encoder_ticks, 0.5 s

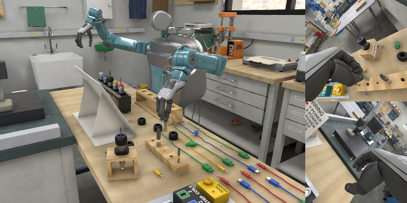R joints 109 46 -51 94 79 -103 28, 542 -258 329, -2 0 -100, 97 26 -2, 47, tips 15 16 124, 24 78 125, 6 78 125. L joints 114 79 -89 64 80 -66 10, 524 667 168, 1 0 -100, -90 -43 -1, 3, tips 16 -37 124, 24 -54 125, 6 -56 125. Torso joints 234. Base. Camera 971 1354 521, -47 -82 -34, -87 50 0
3287,2573,1465,3116,2945,876,2367,47,15,16,124,24,78,125,6,78,125,3344,2952,1035,2773,2958,1292,2158,3,16,-37,124,24,-54,125,6,-56,125,234,0,0,2048

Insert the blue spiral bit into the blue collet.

3283,2574,1465,3117,2944,878,2366,47,15,16,124,23,78,125,6,78,125,3447,2970,1056,3071,2919,1122,2342,0,17,-46,121,23,-50,123,6,-50,122,235,0,0,2048
